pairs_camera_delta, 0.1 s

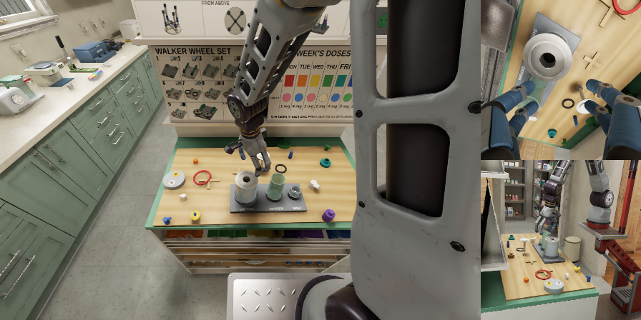R 50 9 637, 14 61 78, -50 -64 58, 75, tips 18 -45 147, 18 45 147, -18 46 147, -18 -45 147. Base. Head 0 47. Camera 658, 0 -68 -73

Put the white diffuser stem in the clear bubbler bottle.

position x=+22 y=-35 z=+33 rotation rx=-2.5 ry=-2.6 rz=+2.4 grip=-8 thumb thumb_x=+0 thumb_y=+5 thumb_z=+0 index index_x=+0 index_y=-5 index_z=+0 middle middle_x=+0 middle_y=-4 middle_z=+0 ring ring_x=+0 ring_y=+5 ring_z=+0 | base forward=+0 left=+0 turn_left=+0.0
